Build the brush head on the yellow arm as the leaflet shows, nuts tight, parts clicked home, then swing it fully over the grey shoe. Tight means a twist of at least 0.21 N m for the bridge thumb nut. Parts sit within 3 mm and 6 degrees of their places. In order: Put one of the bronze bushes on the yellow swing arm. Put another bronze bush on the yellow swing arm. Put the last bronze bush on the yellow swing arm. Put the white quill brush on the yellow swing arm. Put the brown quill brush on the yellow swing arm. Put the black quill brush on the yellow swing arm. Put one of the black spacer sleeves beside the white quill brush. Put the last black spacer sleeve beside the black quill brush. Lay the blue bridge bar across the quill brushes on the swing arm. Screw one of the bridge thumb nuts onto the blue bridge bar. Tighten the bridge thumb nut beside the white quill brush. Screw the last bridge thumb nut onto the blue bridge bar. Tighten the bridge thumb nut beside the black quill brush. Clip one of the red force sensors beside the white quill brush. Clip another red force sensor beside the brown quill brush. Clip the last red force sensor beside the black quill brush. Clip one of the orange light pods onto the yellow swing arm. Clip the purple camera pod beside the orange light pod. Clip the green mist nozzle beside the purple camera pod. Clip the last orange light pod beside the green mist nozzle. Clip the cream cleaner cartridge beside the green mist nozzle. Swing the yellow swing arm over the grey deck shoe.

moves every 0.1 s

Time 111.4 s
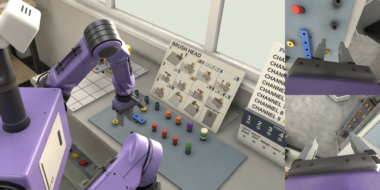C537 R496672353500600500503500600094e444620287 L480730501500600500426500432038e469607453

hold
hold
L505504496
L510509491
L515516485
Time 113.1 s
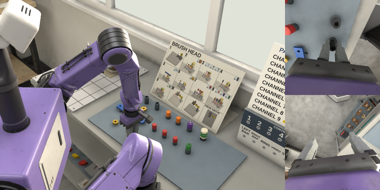C537 R496672353500600500503500600094e444620287 L487744493500600500427500432021e477614456

hold
hold
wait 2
L499493500
L499483501
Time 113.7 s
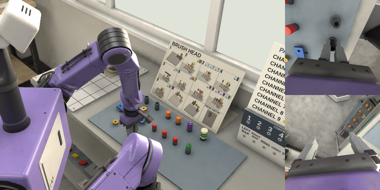C537 R496672353500600500503500600094e444620287 L487743494500600500427500432017e477614456

L496470506
L493461514e475478492
L486457526
L480458536
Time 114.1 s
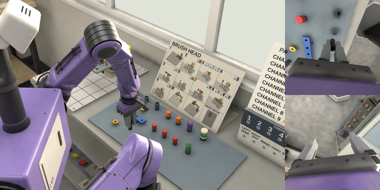C537 R496672353500600500503500600094e444621287 L484729499501600500427501432017e469607453

L476461544
L474464547
L474466549e493492515
L473467550e497496515
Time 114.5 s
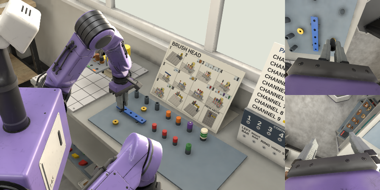C537 R496672353500600500503500600094e444621287 L476718513501600500427500432017e464602457

L473467551e498497518
L472467551500501501500e496496522
L473467551e494496526
L472467551e493496528
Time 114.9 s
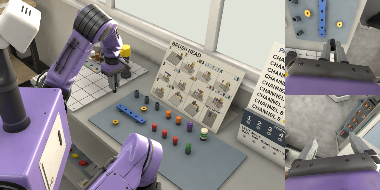C537 R496672353500600500503500600094e444621287 L466705533500600499426500432017e462600465

L472468551
L472468551
L473468551
L473468551
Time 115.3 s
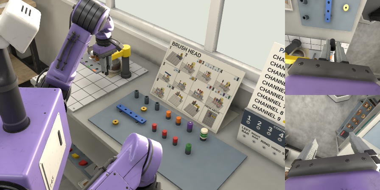C537 R496672353500600500503500600094e444621287 L457695549500600499426500432017e458599476

L472469552
L472469552501500500500
L472470552e489508536
L472472552e490511538
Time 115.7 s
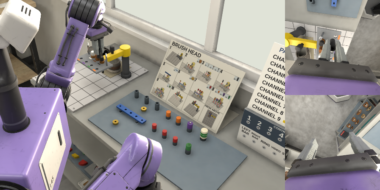C537 R496672353500600500503500600094e444621287 L448683567500600499426500432017e452600489

L472474552e494517541
L472477553e490520543
L471483554e489526546
L472491553e484528547
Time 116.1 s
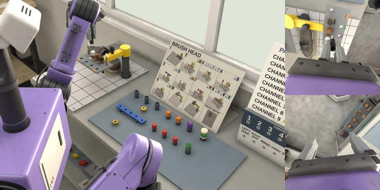C537 R496672353500600500503500600094e444621287 L436674588500600499426500432017e449606504

L475503546e487531542
L481513536e489529534
L489517522e495521522
L495516511
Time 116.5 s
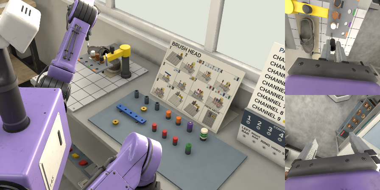C537 R496672353500600500503500600094e444621287 L430678600500600499426499432017e444616517

L499510504
hold
L500501500
hold
hold
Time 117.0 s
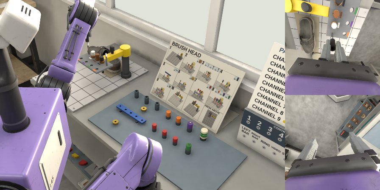C537 R496672353500600500503500600094e444620287 L430680601500600500426500432017e444618518

hold
L501501499
L501503500
L500505500
L500507500
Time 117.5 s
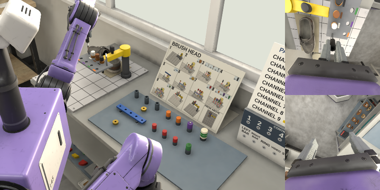C537 R496672353500600500503500600094e444620287 L430681600500600500426500432017e445618518

L500507500
L500507500
L500506500
L499506499
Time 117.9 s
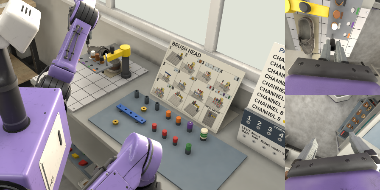C537 R496672353500600500503500600094e444620287 L430684601500600500426500432017e445618519

L500507500
L500507500
L500507500
L500507500500501500500
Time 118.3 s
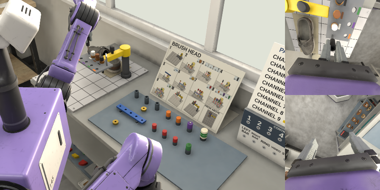C537 R496672353500600500503500600094e444620287 L430686601500600500426500432017e445619519

L500507499
L500507499
L500506500
L500506500
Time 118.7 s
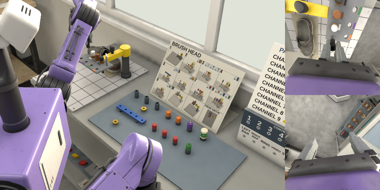C537 R496672353500600500503500600094e444620287 L430689600500600500426500433017e446620519

L500507500
L500507500
L500507500
L500506500
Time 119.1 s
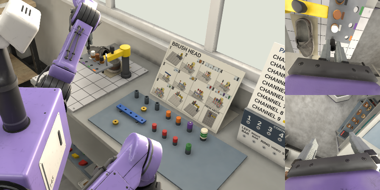C537 R496672353500600500503500600094e444620287 L430691600500600500426500433017e446620520

L500507500
L500507500
L500507500
L500506500
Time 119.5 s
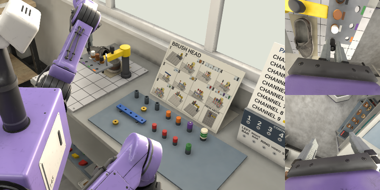C537 R496672353500600500503500600094e444620287 L430694601500600500426500433017e446621520

L500506499
L500507499
L500507499
L499507500
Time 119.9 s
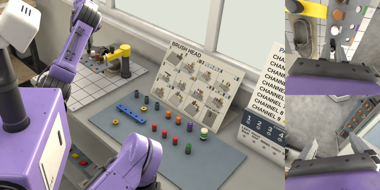C537 R496672353500600500503500600094e444620287 L430696600500600500426500433017e447622520

L499507500
L499507500
L500506500
hold
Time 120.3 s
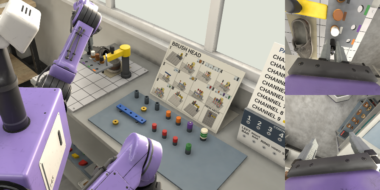C537 R496672353500600500503500600094e444620287 L430698600500600500426500433017e447622521

hold
hold
L500502500500500500512
hold
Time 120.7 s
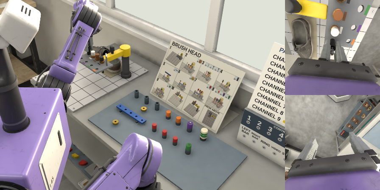C537 R496672353500600500503500600094e444620287 L430698600500600500426500433019e447622521

hold
hold
hold
L500492499
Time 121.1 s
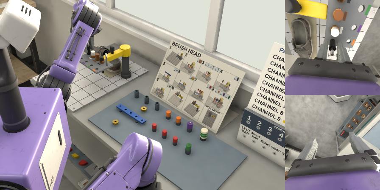C537 R496672353500600500503500600094e444620287 L430699600500600500426500433029e447623521

L500482500
L500469499e499492495
L501460497500500500509e499489492
L507459488e505483484
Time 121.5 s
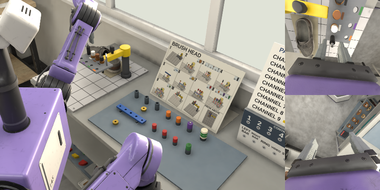C537 R496672353500600500503500600094e444621287 L430688600500600500426500433038e447620519

L513464475
L521476461
L528487450
L532497443
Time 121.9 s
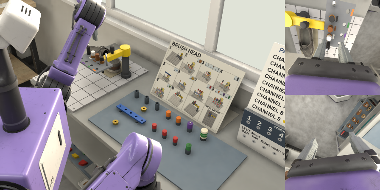C537 R496672353500600500503500600094e444621287 L438680586500600501426501433038e453611507

L532503441e532484448
L532508441499499500500
L532512442
L531518443
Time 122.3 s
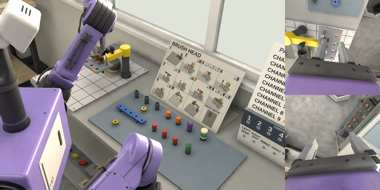C537 R496672353500600500503500600094e444620287 L449683566500600501426501432038e463606488

L530524445
L529529446e519504455
L528532447e517507457
L528533448e514508458
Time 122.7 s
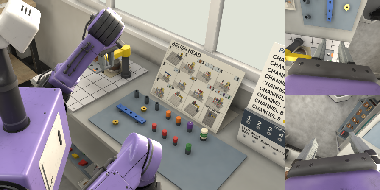C537 R496672353500600500503500600094e444620287 L459693547500600501426501432038e470607471

L528533449e510508459
L527533449e508509460
L527533449499500500500e506510461
L527533449e503510462
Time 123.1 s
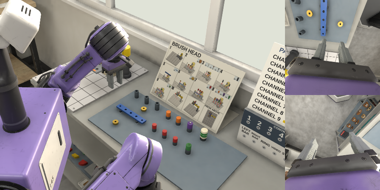C537 R496672353500600500503500600094e444620287 L469705529500600501426500432038e473610457

L527534449e496504467
L527534449e488494477
L527533449e482487487
L527532450e482485495
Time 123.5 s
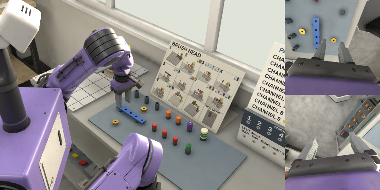C537 R496672353500600500503500600094e444620287 L479717511499600500426500432038e471610447

L528532450e485486502
L527529454e489489508
L524526458e494492511
L520520467e497494512
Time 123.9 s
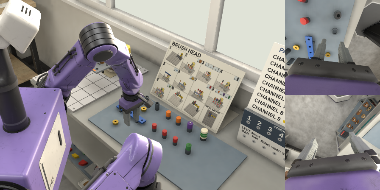C537 R496672353500600500503500600094e444621287 L487727495499600500426500432038e467606448

L515515475e499495513
L509509485e499497511
hold
hold
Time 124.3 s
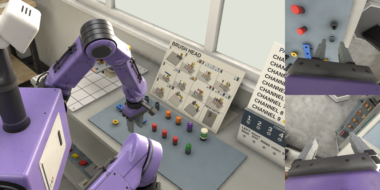C537 R496672353500600500503500600094e444621287 L490731490500600500426500432038e467605451

hold
L505504496
L510510491
L515517485
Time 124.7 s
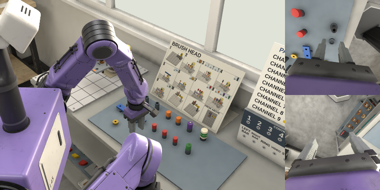C537 R496672353500600500503500600094e444621287 L493733488500600500426500432038e468606451

L517522483
L515524485
L511524489
L506520493
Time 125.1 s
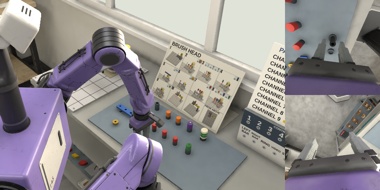C537 R496672353500600500503500600094e444621287 L497741484500600500426500432038e474611451

L502515497
L501509499
L500504500
hold
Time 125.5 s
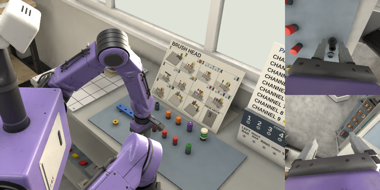C537 R496672353500600500503500600094e444621287 L498744483500600500426500432038e476614453

hold
hold
L500500500500499500462
hold
hold
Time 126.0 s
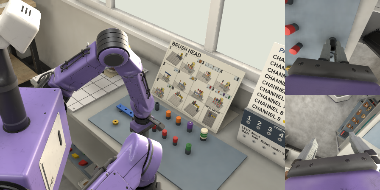C537 R496672353500600500503500600094e444621287 L498744483500600500427500432017e476614453

hold
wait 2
L500492500
L499483501
L497469507
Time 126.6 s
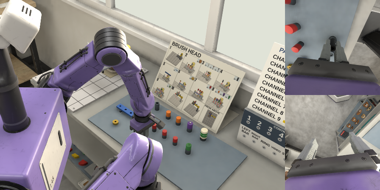C537 R496672353500600500503500600094e444621287 L498742483500600500427500432017e475612452

L493459514e473476495
L487454526
L482454537
L479457545
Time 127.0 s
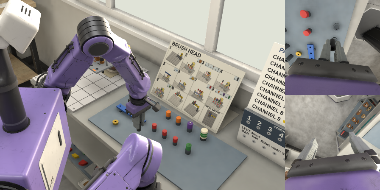C537 R496672353500600500503500600094e444621287 L494727491501600500427500432017e465604451

L478458547
L477459548500501501500
L476460549e486491507
L476460550e490493508
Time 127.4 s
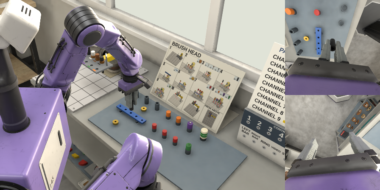C537 R496672353500600500503500600094e444621287 L485710510500600499426500432017e457598455

L476460550
L476460550
L476461550
L475462551e501500516
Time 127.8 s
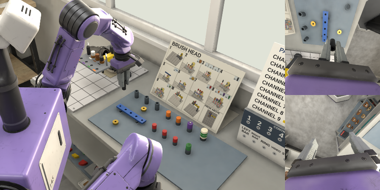C537 R496672353500600500503500600094e444621287 L477696527500600499426500432017e453595460

L476462552e507503516
L476464552e512505519
L476464553e509505525
L475467554e502503532
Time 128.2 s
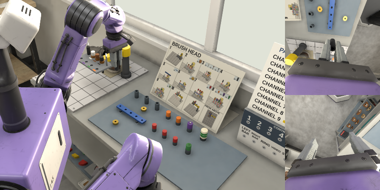C537 R496672353500600500503500600094e444620287 L468683545500600499426500432017e455596467

L474469555e495502538
L473476556e497506542
L473483555e500510543
L477497549e501513541
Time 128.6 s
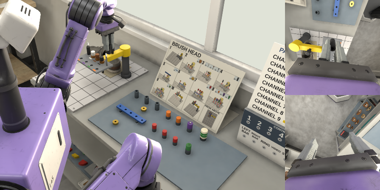C537 R496672353500600500503500600094e444621287 L459675564500600499426499432017e454598482

L482508540e499512536
L488515526e499510525
L494515514e501507514
L498510505
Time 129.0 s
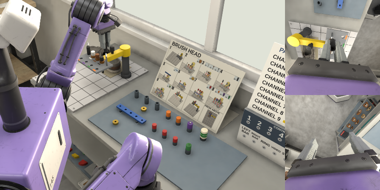C537 R496672353500600500503500600094e444621287 L455679573500600499426499432017e454602492

L500505500
hold
hold
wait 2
L500501500
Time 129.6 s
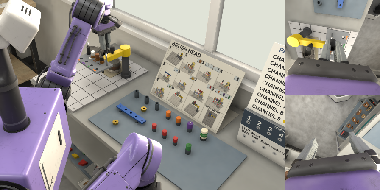C537 R496672353500600500503500600094e444620287 L455680573500600500426500432017e454602493

L500503500
L500505500
L500507500
L500507500
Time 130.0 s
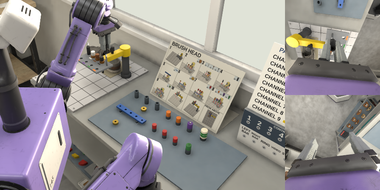C537 R496672353500600500503500600094e444620287 L455681573500600500426500432017e454603493

L500507500
L500507500
L500507500
L500507500
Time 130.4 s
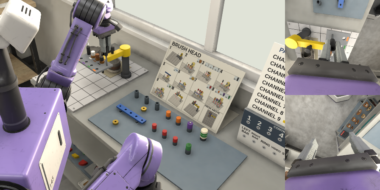C537 R496672353500600500503500600094e444620287 L455684573500600500426500432017e455603494

L500507500
L499507500
L499506500
L500506499
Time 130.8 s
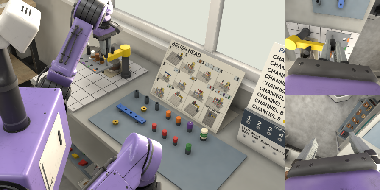C537 R496672353500600500503500600094e444620287 L455687573500600500426500432017e455604494

L500506500
L500507500
L500507500
L500507500
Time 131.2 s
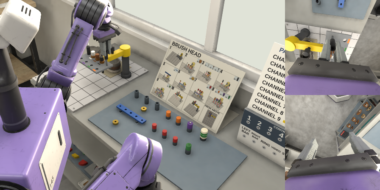C537 R496672353500600500503500600094e444620287 L455689573500600500426500432017e456604495

L500507500
L500507500
L500507500
L500507500
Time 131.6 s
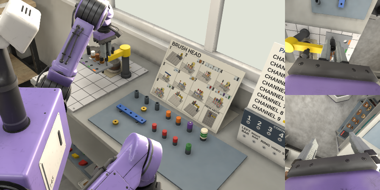C537 R496672353500600500503500600094e444620287 L455692573500600500426500432017e456605496

L500507499
L500507499
L500506500
L499506500
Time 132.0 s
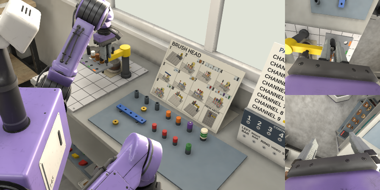C537 R496672353500600500503500600094e444620287 L455694573500600500426500432017e456606497

L499506500
L500507500
L500507500
L500507500
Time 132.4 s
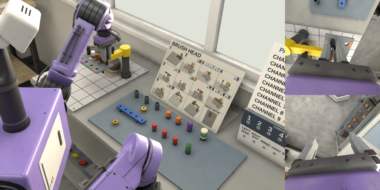C537 R496672353500600500503500600094e444620287 L455696573500600500426500432017e457606497

L500507500
L500506500
L500504500
hold
